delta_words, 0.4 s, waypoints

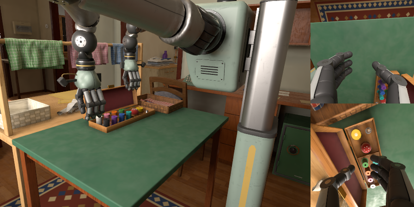R -129 220 1105, 1 100 0, 64 -1 -76, 37, tips 0 -27 144, 23 28 146, 0 28 146, -23 27 146. L -223 231 682, 0 100 1, -75 -1 67, 49, tips 0 34 145, 23 -32 147, 0 -32 147, -23 -32 147. Base. Camera 389, 1 27 96, 100 -4 0

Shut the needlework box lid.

R left 10 up 8 near 4 ccw 4 close 7t500506499i500496500m500497500r500496500 L right 0 tipaway 0 close 1t500500500i500501500m500501500r500500500 B500500500
